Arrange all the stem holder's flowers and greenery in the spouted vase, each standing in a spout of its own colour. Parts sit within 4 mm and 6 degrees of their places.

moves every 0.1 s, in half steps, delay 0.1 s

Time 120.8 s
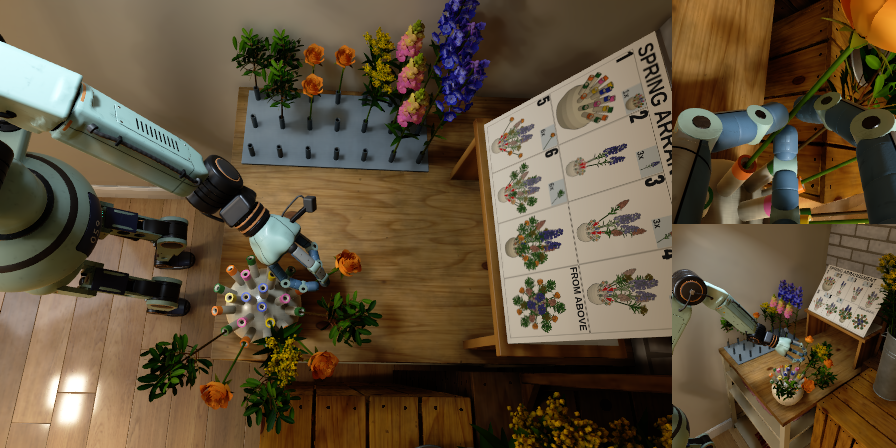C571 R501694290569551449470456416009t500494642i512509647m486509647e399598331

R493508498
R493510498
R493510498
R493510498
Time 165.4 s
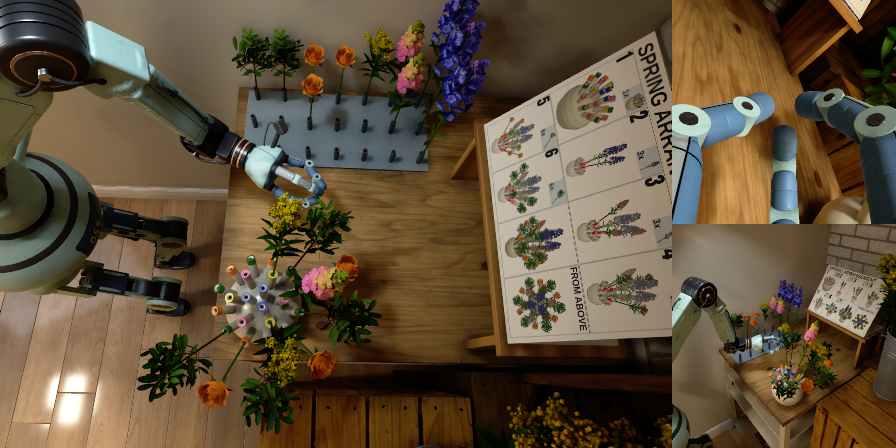C571 R503701340592513463466480408018t500484646i514509647m485508646e414613351

R560516575513464500500
R557516575513464500500
R560514578513464500500
R560516578514464501500
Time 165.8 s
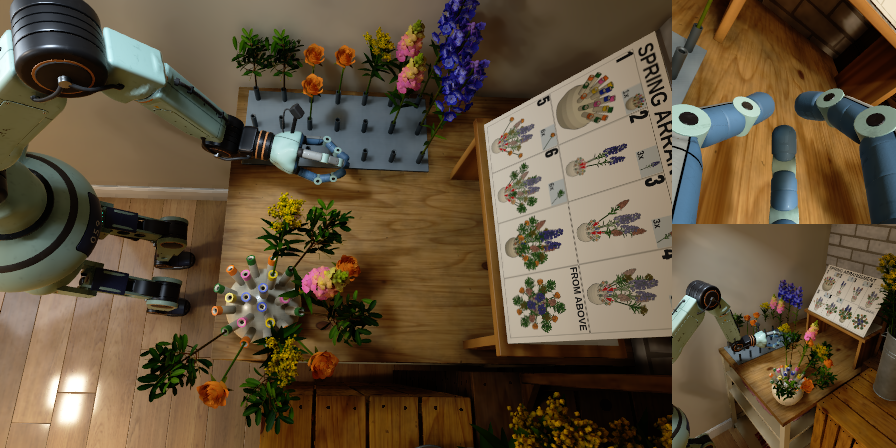C571 R516705358598515488490489401018t500484646i514509647m485508646e418618351

R558520579513464503500
R553526576510464502500
R548532572508466501500
R541536565507470499500
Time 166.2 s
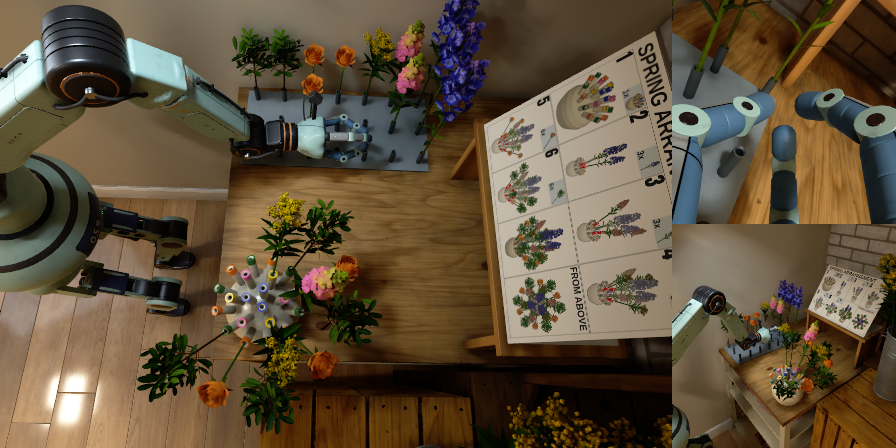C571 R528709376598516515515497401018t500484646i514509647m485508646e424627352

R535538554506476498500
R527528535504484499500
R518516519503492500500
R511508507502496499500
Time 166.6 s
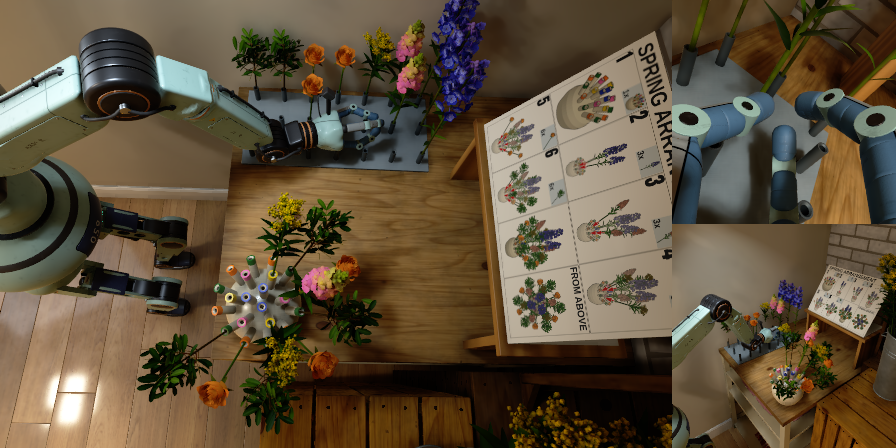C571 R535716386595514529529501404018t500484646i514509647m485508646e429635353

hold
hold
hold
R506500500
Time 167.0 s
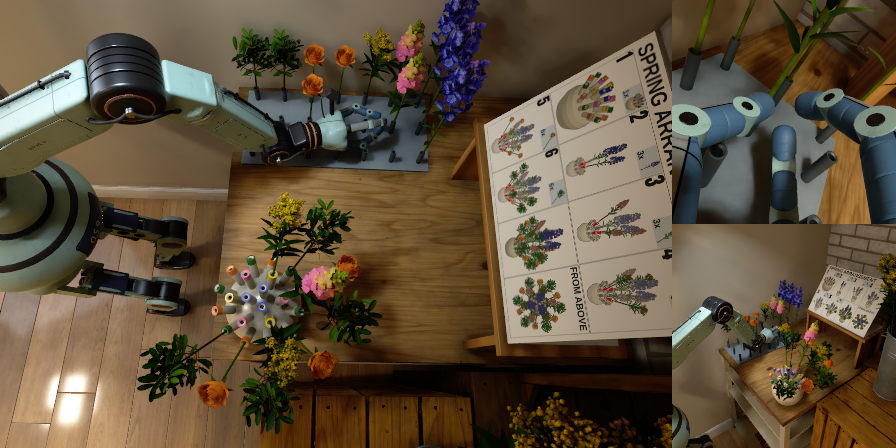C571 R535717387594514530530501405018t500484646i514509647m485508646e429636353

R514500504501500502500
R522502508
R530502511503500500500
R535502510
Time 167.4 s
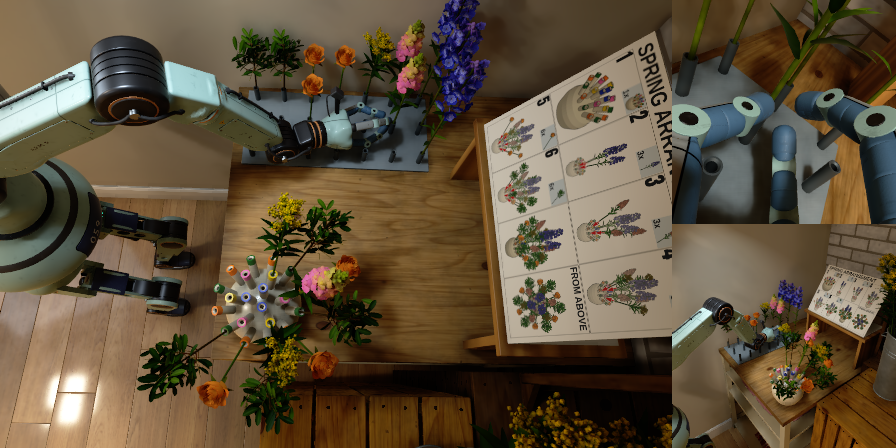C571 R540717389594514530530502405018t500484646i514509647m485508646e430639354

R535504510501500502500
R525502508
R515502506
hold
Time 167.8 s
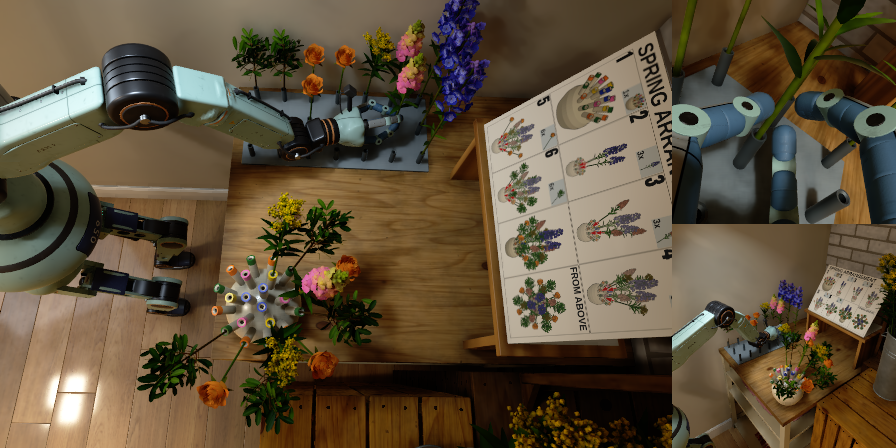C571 R546718390594514531530503405018t500484646i514509647m485508646e432643355

hold
R500500500
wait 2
R501500502
R500500503
hold
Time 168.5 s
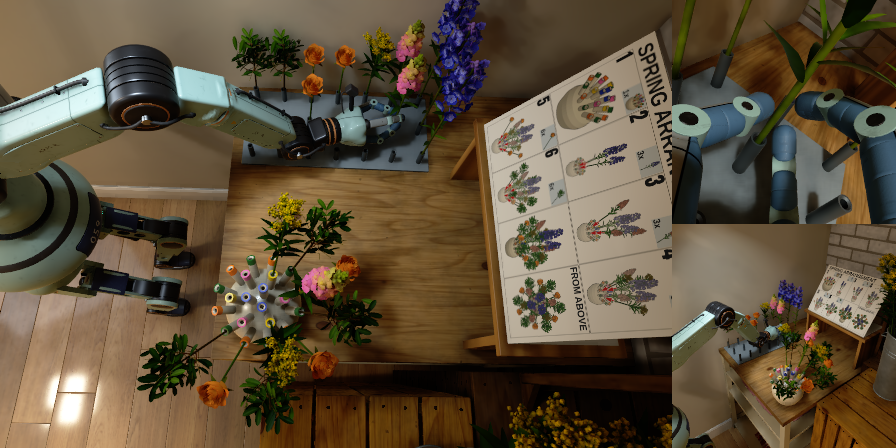C571 R546718391594514531530503405018t500484646i514509647m485508646e432644355

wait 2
Rt500508498i497498500m501499500
Rt500510496
Rt500510496
Rt500510495
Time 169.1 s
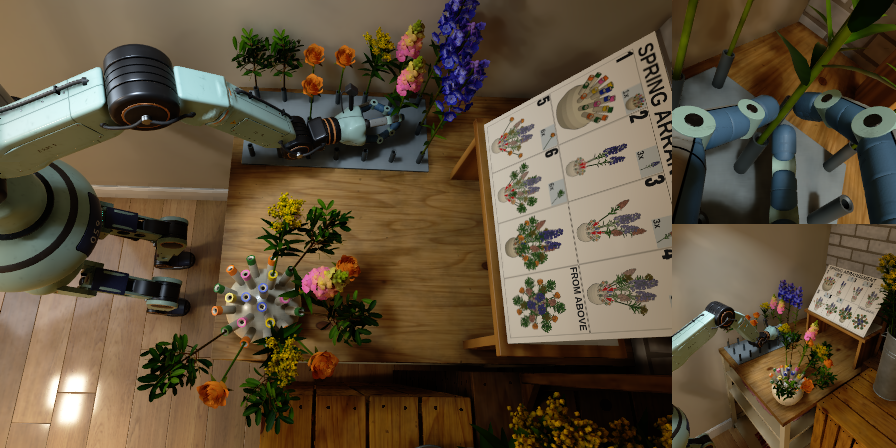C571 R546718391594514531530503405012t500489645i513508647m486508647e432643355

Rt500510495i499498499m501499500
R502500499i498497499m502498500
Rt500509495i498496498
Ri497495498m502496499
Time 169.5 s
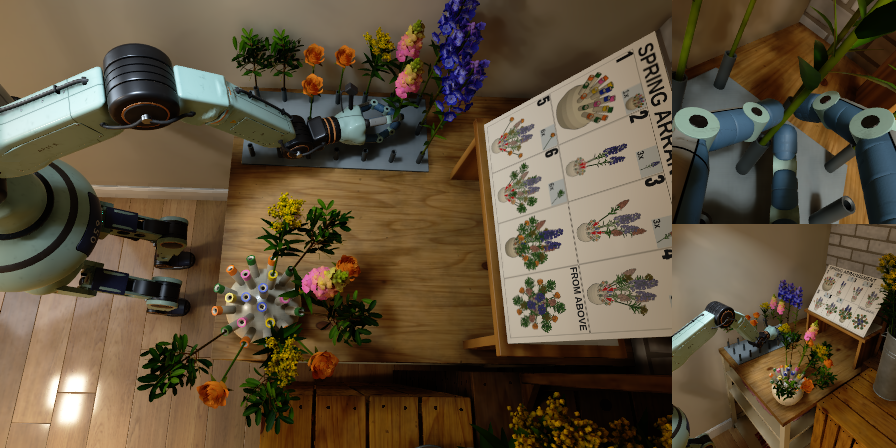C571 R546718391594514531531503405010t500491644i512508647m486509647e432644355

Ri497494498
Ri497493497m502495498
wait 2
R500500500
R498500501
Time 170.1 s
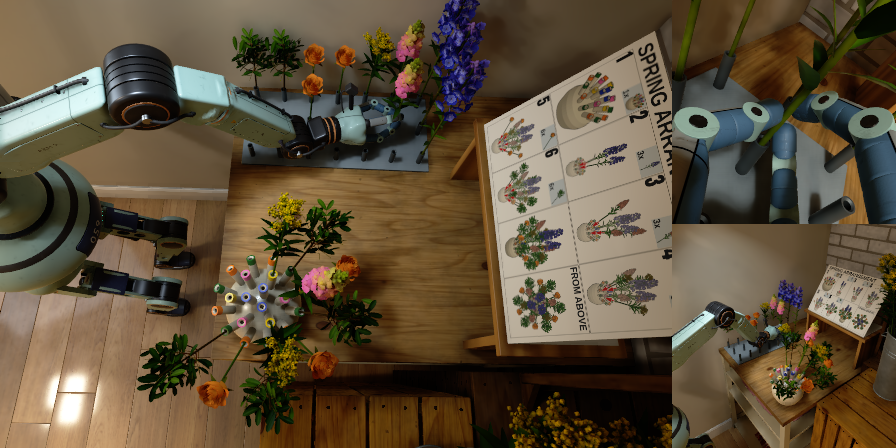C571 R546718391594514531530503405009t500491644i512507646m487508647e432644355

hold
hold
Ri500500501m499500500
Rt500496499i503502500m497501500
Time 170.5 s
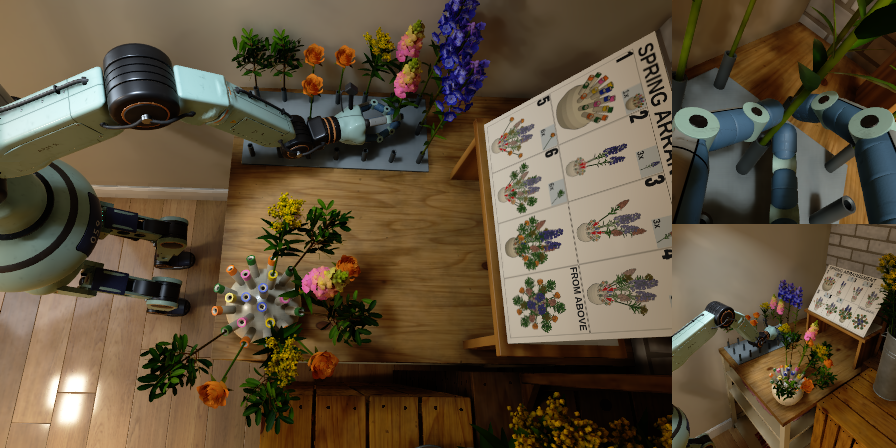C571 R546718391594514530530503405009t500491644i512507646m487508647e432643355

Rm496501499
Ri504500500m496500500
Rt500494501i504500500m498500500
Rt500497501i501500500m501500500
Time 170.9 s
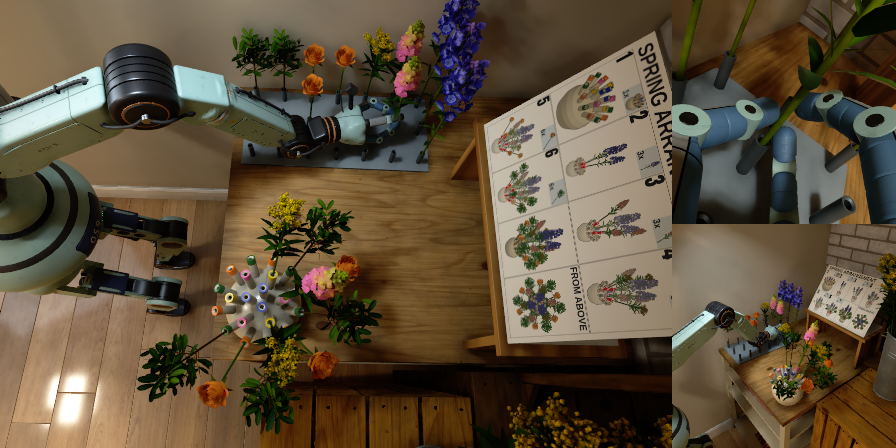C571 R546718391594514530530503405017t500487643i515509647m483509646e432643355

Rt500497502
Rt500498502
Rt500498502m501499500
Rt500498501
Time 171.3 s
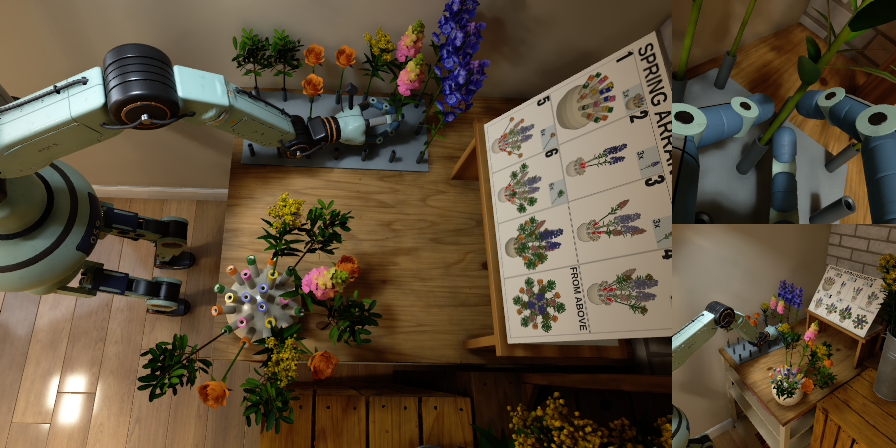C571 R546718391594514531530503405020t500483646i515509647m484509646e432643355

hold
hold
R502500496
R504500492
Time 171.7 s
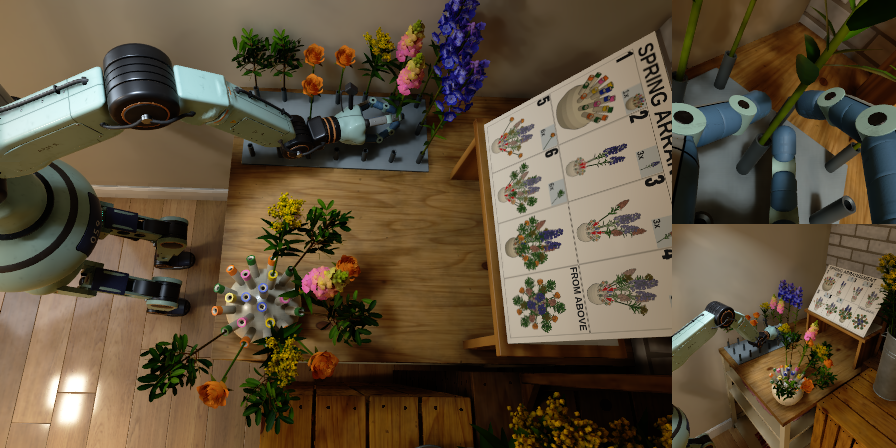C571 R546718391594514531530503405020t500481646i515509647m485509646e432643355

hold
hold
hold
R498500501
R495500504
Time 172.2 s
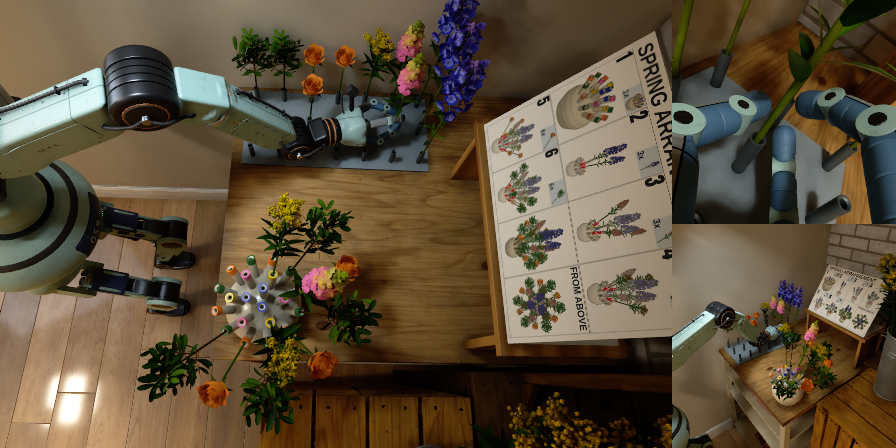C571 R546718390594514531530503405020t500481646i515509647m485509646e432644355

hold
hold
hold
Rt500506499i496498500m502499500
Rt500509497
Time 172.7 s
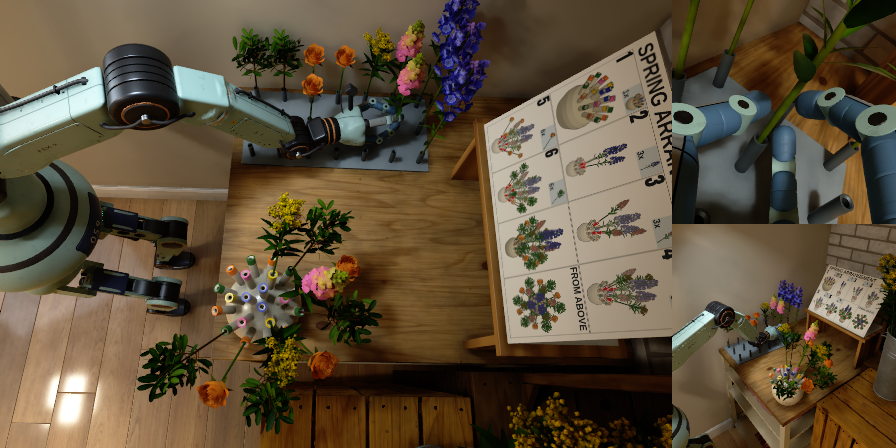C571 R546718391594514531530503405019t500483646i515508647m485508646e432643355

Rt500509497
Rt500509497
hold
Ri498498499
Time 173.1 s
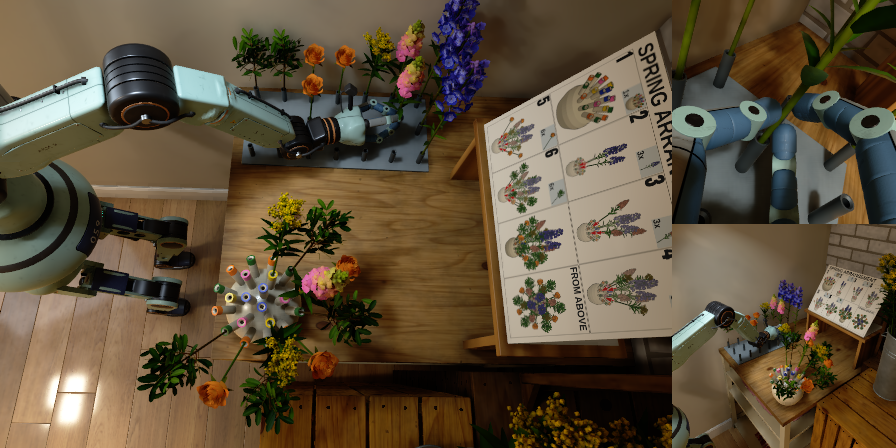C571 R546718391594514531530503405011t500490644i512508647m487508647e432643355

Rt500506498i498496499
Ri498495498m500498500
Ri498494498
Ri498493497m500497500
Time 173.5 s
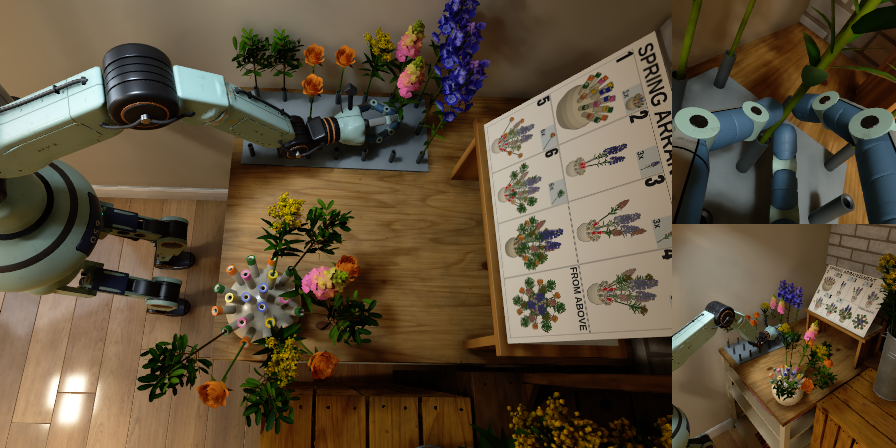C571 R546718391594514531530503405011t500490645i512508647m486508647e432643355

hold
hold
R501500502
R500498503
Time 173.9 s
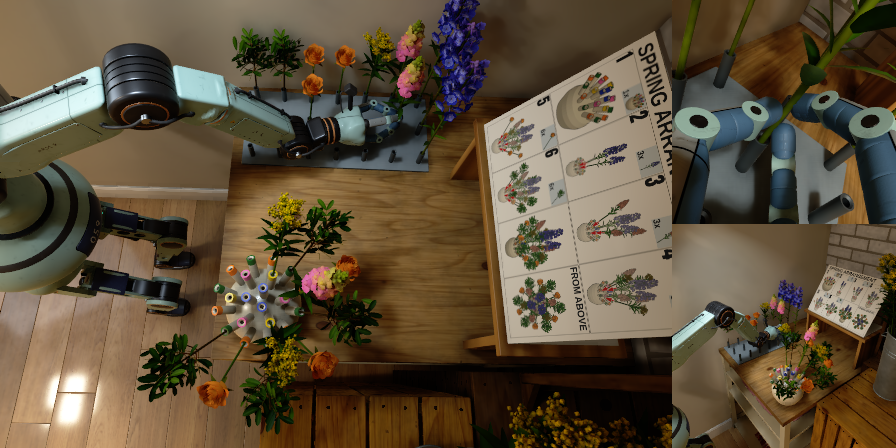C571 R546718391594514531530503405011t500490645i512507646m486507647e432643355

R501488502
R500476500
R500462500
R500454500
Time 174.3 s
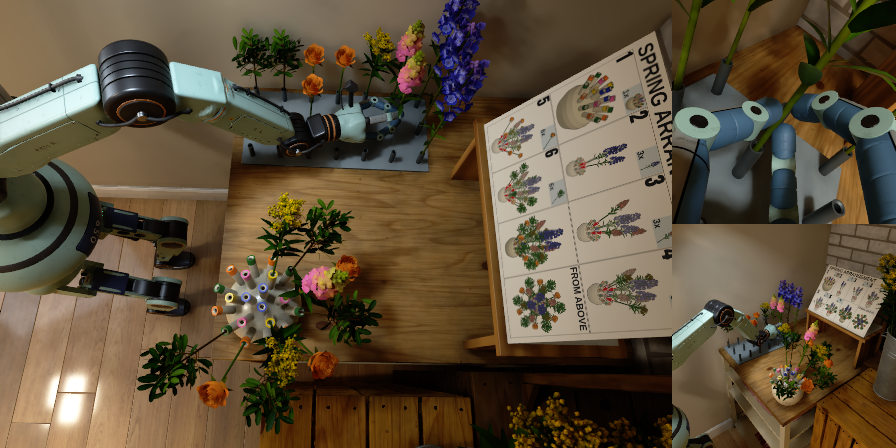C571 R546713391594514530530503405011t500490645i512507646m486508647e430640355

R502452499
R498456494502502499500
R487456482500506497500
R476450468500510494500
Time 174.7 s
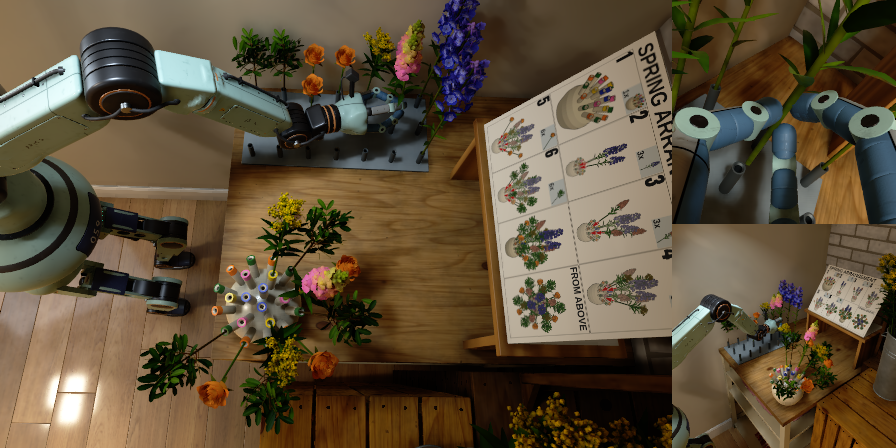C571 R545703389595513529528503404011t500490645i512506646m486508647e427632354

R466442453502516493500
R460436443501520492500
R457432437499522490500
R459430435498522491500
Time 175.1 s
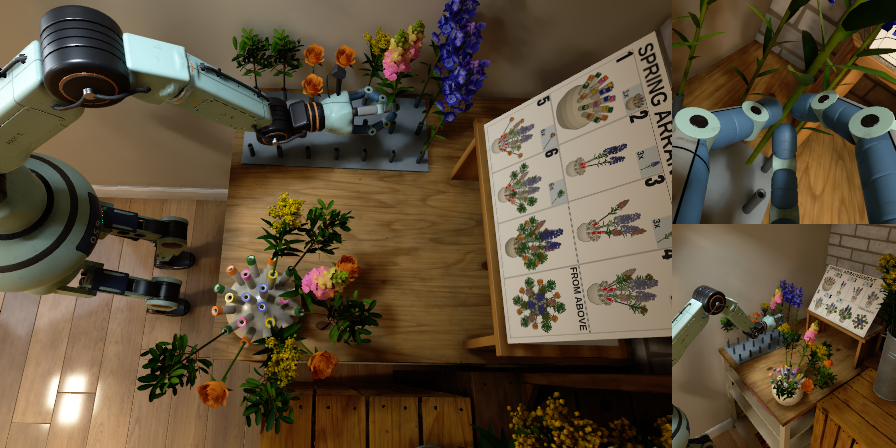C571 R536689377598507516516502401011t500490645i512506646m486508647e419619351

R462428436497524490500
R462424436498524488500
R463424437498524488500
R466422437498524488500
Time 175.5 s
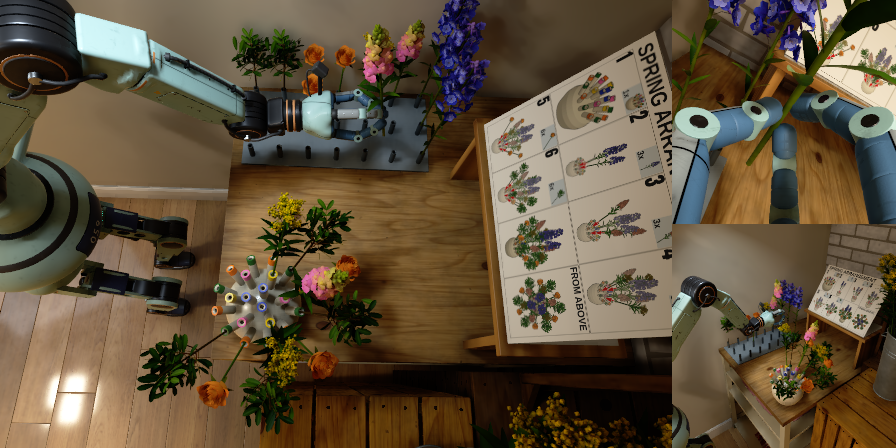C571 R528673363600500499499500400010t500490645i512506646m486508647e410608347

R466422437498524488500
R467422439499526490500
R466422437499526490500
R464424439499524490500
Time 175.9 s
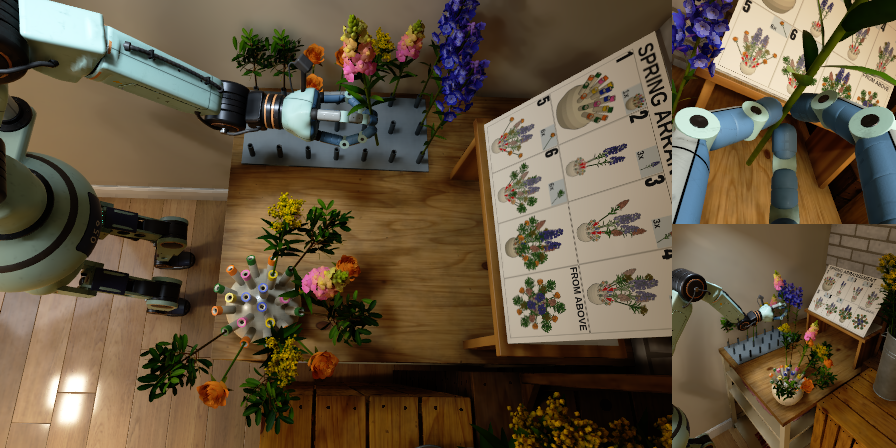C571 R520655348598492481481500402010t500490645i512506646m486508647e399599344

R462426436501526492500
R459430435502526490500
R456436432504528492500
R454442429505528493500
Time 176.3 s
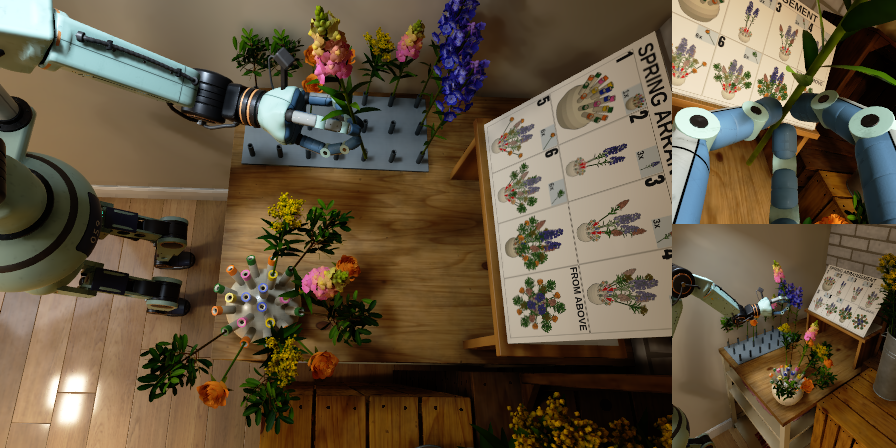C571 R511640334592486463463503407010t500490645i512506646m486508647e389592341

R450450425506530492500
R447460422508530494500
R448476423509530495500
R450490425509530498500
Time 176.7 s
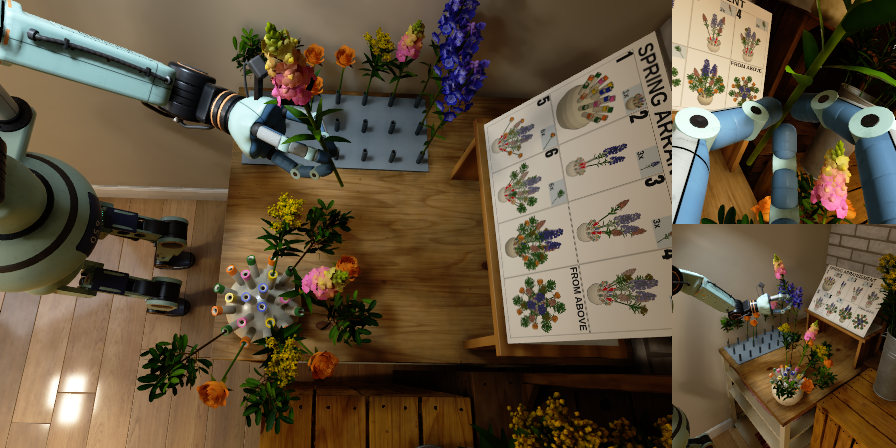C571 R500631316581485444445510417010t500490645i512506646m486508647e380588338

R454506429509528498500
R457516434510524499500
R456528432511524501500
R454538429513524503500
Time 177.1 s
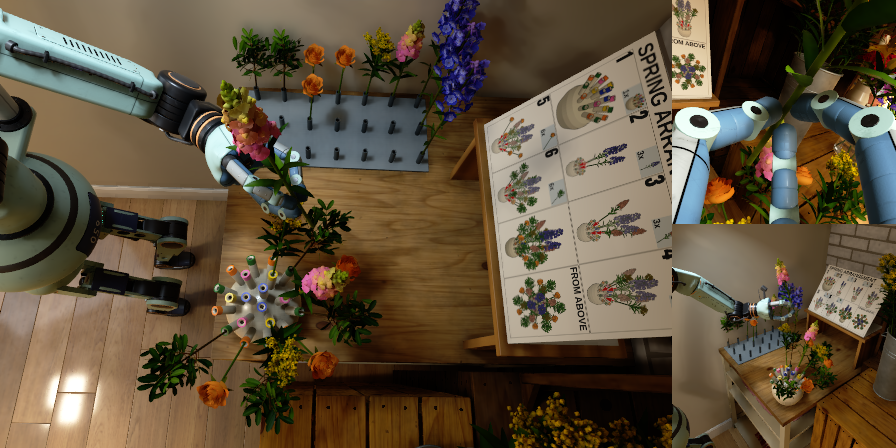C571 R489635300570490429431515430010t500490645i512506646m486508647e378587337

R454548429513522503500
R452556428514520504500
R453562432517516504500
R456570435519514505500
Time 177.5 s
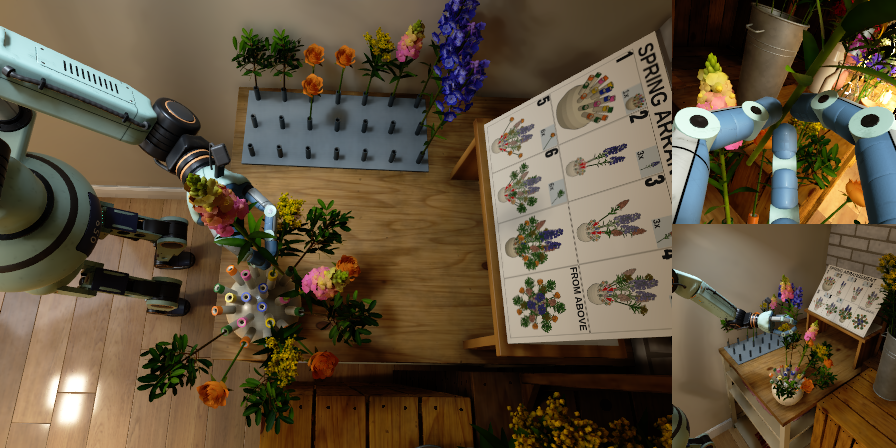C571 R479647284559499419421520442010t500490645i512506646m486508647e378587335

R455572441521510506500
R457574445521508506500
R453578451524506506500
R451580455525506505500
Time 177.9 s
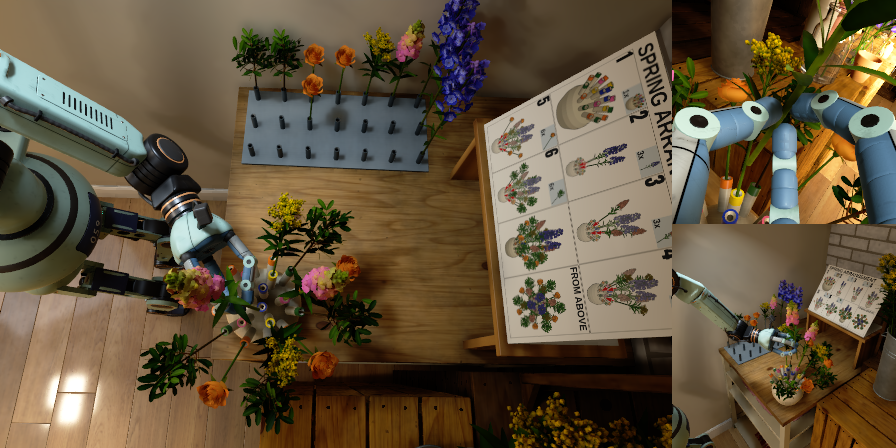C571 R469664272554515417417525450010t500490645i512506646m486508647e380588333

R455576462525506505500
R460568471522504505500
R475550482515502506500
R487532490508502504500
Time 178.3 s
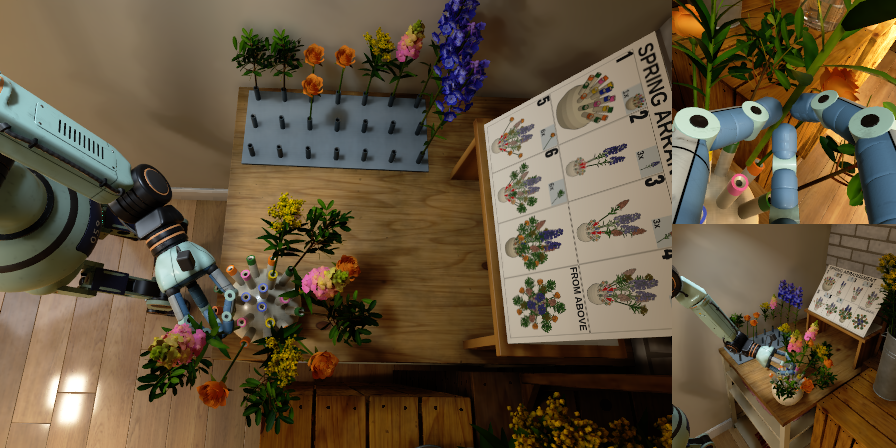C571 R461678266551529419415530457010t500490645i512506646m486508647e381589331

R495516497504502502500
hold
hold
hold
R500500500502500499500
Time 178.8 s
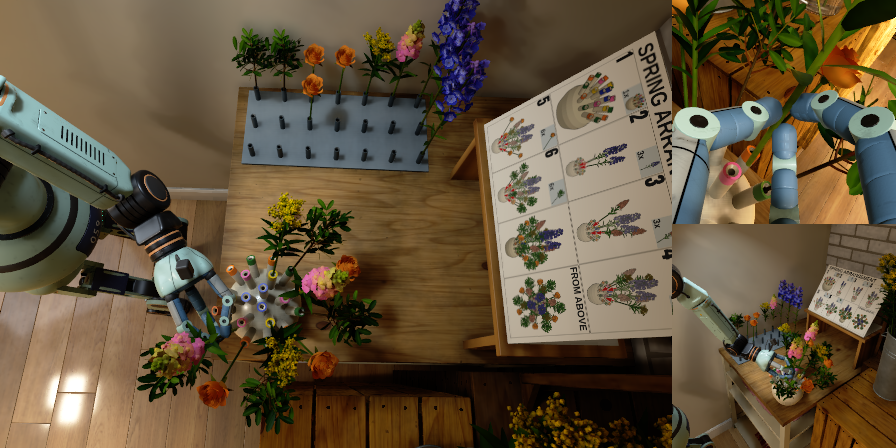C571 R460680265550531419414530458010t500490645i512506646m486508647e382589330

R501502502505500496500
R505504503508500494500
R507506505509500495500
R505506506509500495500
